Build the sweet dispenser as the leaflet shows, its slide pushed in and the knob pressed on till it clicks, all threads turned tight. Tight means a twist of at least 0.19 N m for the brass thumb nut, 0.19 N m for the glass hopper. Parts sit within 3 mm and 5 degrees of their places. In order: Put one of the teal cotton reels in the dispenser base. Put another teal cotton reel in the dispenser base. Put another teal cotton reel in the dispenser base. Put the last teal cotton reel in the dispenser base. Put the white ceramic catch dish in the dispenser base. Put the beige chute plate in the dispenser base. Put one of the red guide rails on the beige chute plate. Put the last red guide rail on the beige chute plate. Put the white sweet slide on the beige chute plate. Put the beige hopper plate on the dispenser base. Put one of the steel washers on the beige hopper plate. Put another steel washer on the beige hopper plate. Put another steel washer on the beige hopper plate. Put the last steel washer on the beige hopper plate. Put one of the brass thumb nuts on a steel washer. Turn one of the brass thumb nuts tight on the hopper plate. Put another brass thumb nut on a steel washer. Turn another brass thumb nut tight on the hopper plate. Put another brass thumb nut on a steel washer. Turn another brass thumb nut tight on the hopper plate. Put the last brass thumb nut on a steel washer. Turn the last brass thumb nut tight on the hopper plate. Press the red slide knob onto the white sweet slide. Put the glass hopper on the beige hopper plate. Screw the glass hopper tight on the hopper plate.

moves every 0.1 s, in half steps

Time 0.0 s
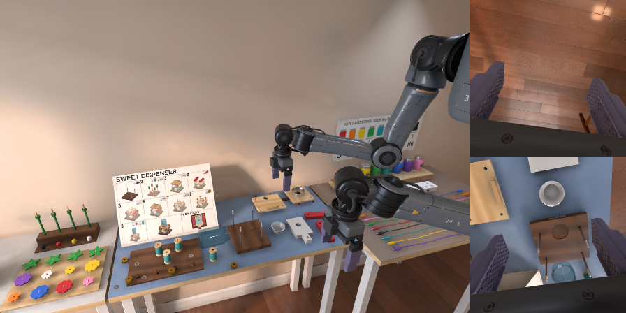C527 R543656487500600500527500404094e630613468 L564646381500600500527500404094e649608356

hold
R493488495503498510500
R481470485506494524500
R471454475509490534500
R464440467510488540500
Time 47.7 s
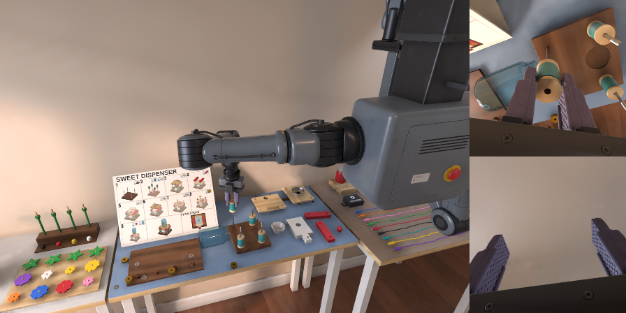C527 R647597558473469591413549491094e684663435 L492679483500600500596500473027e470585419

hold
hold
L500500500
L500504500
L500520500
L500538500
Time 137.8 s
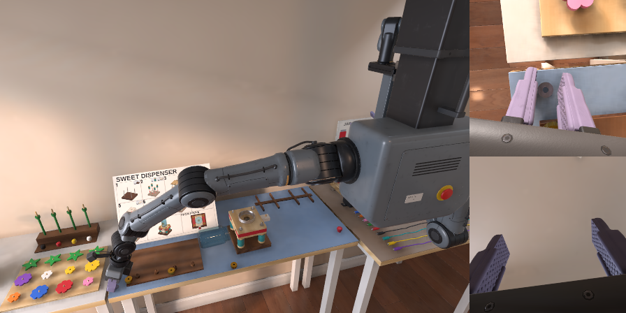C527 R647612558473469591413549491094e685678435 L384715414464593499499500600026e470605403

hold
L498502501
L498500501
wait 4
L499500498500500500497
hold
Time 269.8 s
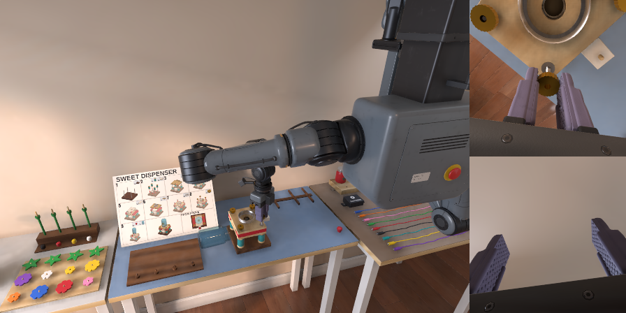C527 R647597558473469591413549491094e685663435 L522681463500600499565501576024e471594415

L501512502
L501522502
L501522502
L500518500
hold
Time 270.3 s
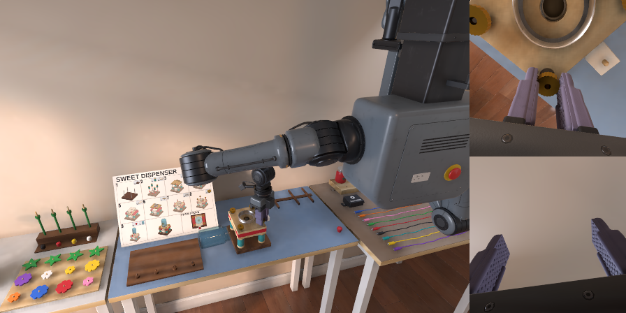C527 R647597558473470591413549491094e685663435 L522686463500600499565501576024e471596416

hold
hold
L498504501
L500510500500508500500
L501508502500546500500
L501502502500586500500
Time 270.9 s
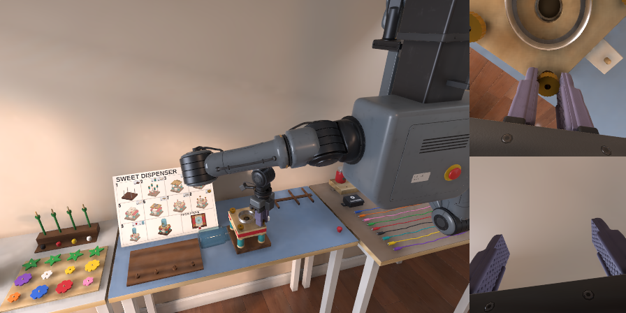C527 R647597558473469591413549491094e685663435 L522687463500600499575501566024e471597416

L501502502500606500500
L501502502500610500500
L501502502500608500500
L501502502500610500500
L501502502502610499500
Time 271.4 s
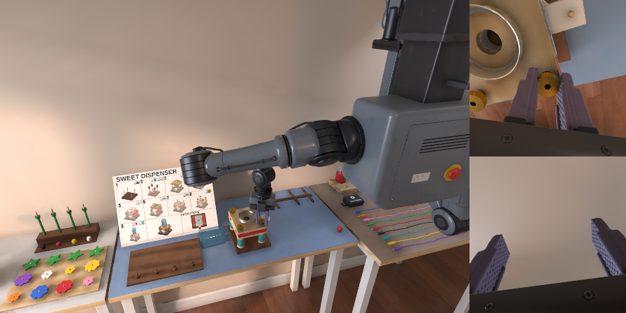C527 R647597558473470591413549491094e685663435 L522687463499600500596501471024e471597416

L500502500502610499500
L500502500500610500500
L498502501500608500500
L498502501500608500500
L498502501501610502500
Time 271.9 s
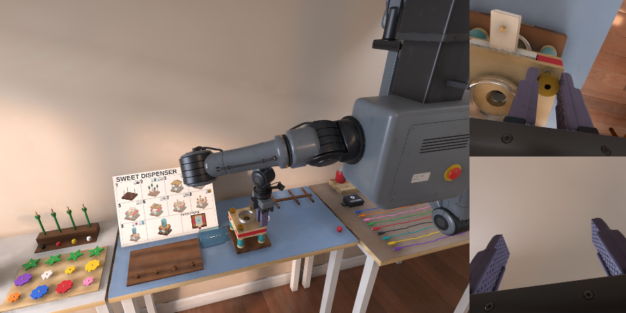C527 R647597558473470591413549491094e685663435 L522687463500600500524500403024e471596415

L498502501501610502500
L498502501500602500510e498492501
L498502501500562500509
L498502501500522500500
hold
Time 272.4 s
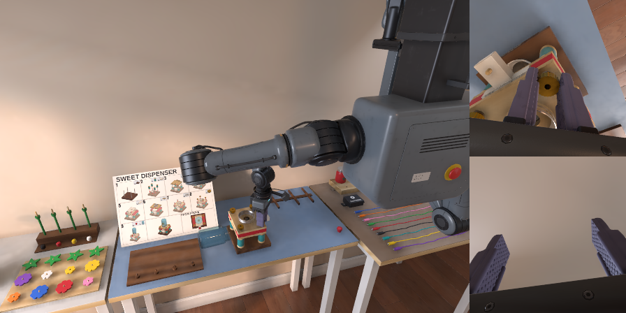C527 R647597558473469591413549491094e685663435 L522687463500600500456501410028e471595415

hold
hold
L502500499500492500500
L500500500500450500500
L500500500500406500500
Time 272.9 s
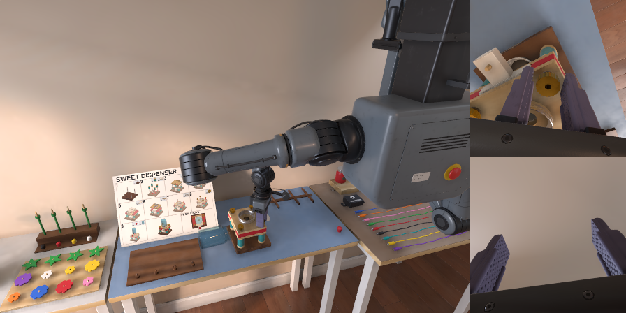C527 R647597558473469591413549491094e685663435 L522687463500600500471501404033e471596415

L500498500500388500500
L501498502500384500500
L500498500500384500500
L500500500498384501500
L500500500498384501500
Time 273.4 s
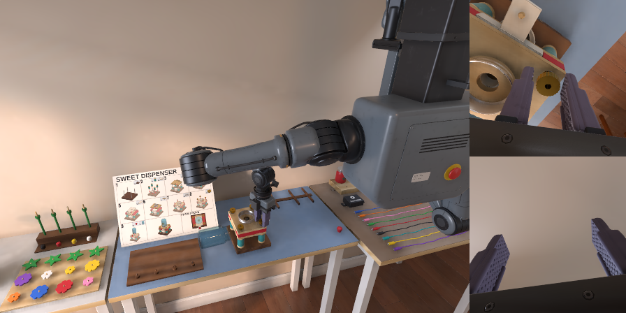C527 R647597558473469591413549491094e685663435 L522687463500600500571500430033e471597415

L501500502500384500500
L500500500502384499500
L499500498500384500500e497494499
L500500500500384500500
L501498502500384500500
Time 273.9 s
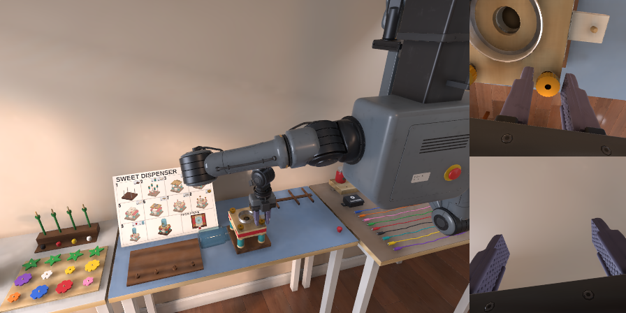C527 R647597558473470591413549491094e685663435 L522687463500600500595500532033e471596415

L500500500500384500500
L499500498500384500500
L500500500500384500500
L500500500500384500500
L500500500500384500500
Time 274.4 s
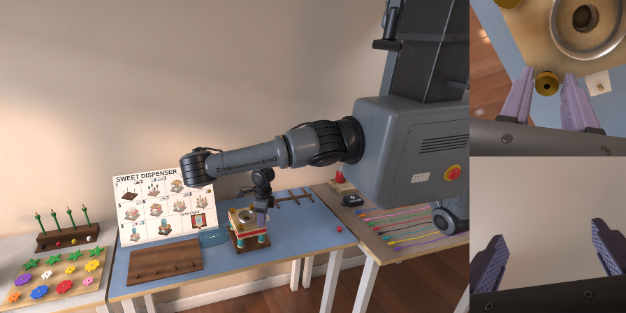C527 R647597558473469591413549491094e685663435 L522687463500600500514500599033e471597415

L500500500500384500500
L500500500500384500500
L500500500500384500500
L500500500500384500500e499496503
L500500500500384500500
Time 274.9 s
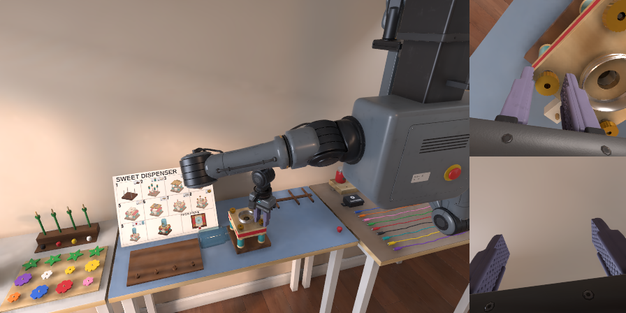C527 R647597558473469591413549491094e685663435 L522687463500600500418500557033e471597415

L499500503500384500500
L500502500499384498500
L502500499500384500500
L500500500500392500467
L500500500500434500500
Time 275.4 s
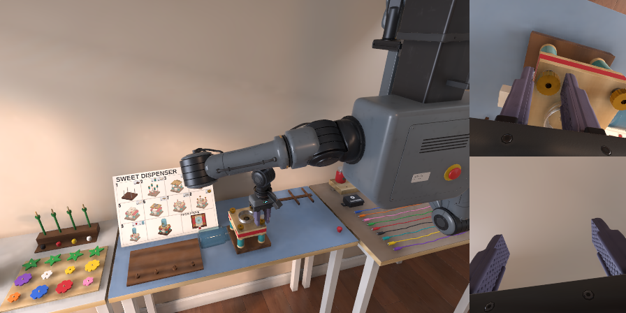C527 R647597558473469591413549491094e685663435 L522687463500600500411500454033e471598415

L499500498500478500500
hold
L500500500500500500500
hold
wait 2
L500500500500548500500
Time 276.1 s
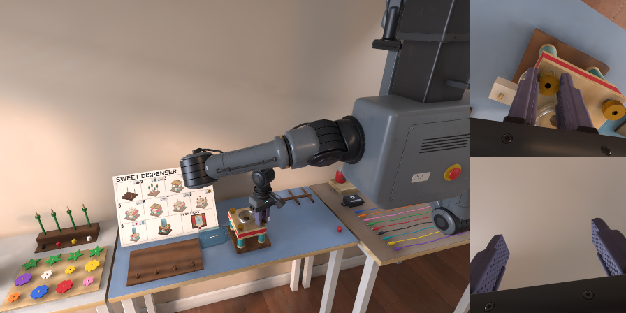C527 R647597558473469591413549491094e685663435 L522687463500600500416500446024e471598415

L500500500500598500500
L500500500500614500500
L500500500500614500500
L500500500500616500500
L500500500500616500500e497492504
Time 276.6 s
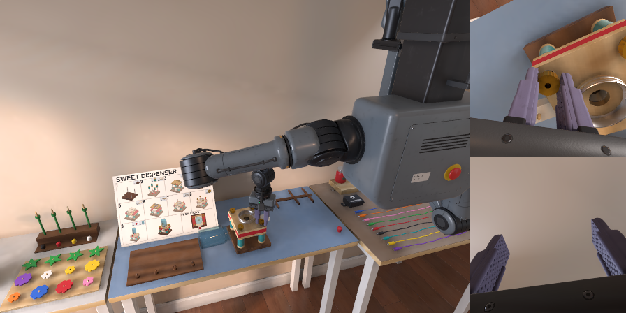C527 R647597558473469591413549491094e685663435 L522687463500600500410500543024e471598414

L498500501500616500500
L498500501500616500500
L498500501500616500500
L498500501500616500500
L498500501500616500500
